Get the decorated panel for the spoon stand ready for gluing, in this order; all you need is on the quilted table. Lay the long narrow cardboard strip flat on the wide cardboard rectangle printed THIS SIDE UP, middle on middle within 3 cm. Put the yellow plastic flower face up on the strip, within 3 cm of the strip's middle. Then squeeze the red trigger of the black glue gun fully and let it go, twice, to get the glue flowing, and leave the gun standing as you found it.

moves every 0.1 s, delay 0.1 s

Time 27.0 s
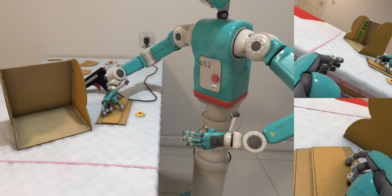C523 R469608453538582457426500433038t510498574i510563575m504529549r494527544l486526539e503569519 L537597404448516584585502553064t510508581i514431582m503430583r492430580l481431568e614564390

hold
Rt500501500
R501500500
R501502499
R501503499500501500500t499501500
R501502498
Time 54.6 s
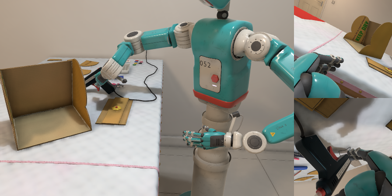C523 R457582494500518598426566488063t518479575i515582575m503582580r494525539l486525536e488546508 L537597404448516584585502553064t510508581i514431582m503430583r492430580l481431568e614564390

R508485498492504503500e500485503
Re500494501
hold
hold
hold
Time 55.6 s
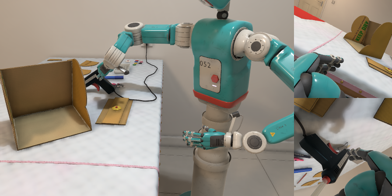C523 R459578493503525597424563486063t518479575i515582575m503582580r494525539l486525536e488542509 L537597404448516584585502553064t510508581i514431582m503430583r492430580l481431568e614564390

hold
hold
hold
hold
hold
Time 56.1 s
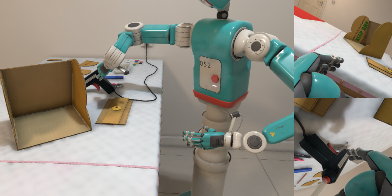C523 R459578493503525597424563486063t518479575i515582575m503582580r494525539l486525536e488542509 L537597404448516584585502553064t510508581i514431582m503430583r492430580l481431568e614564390

done
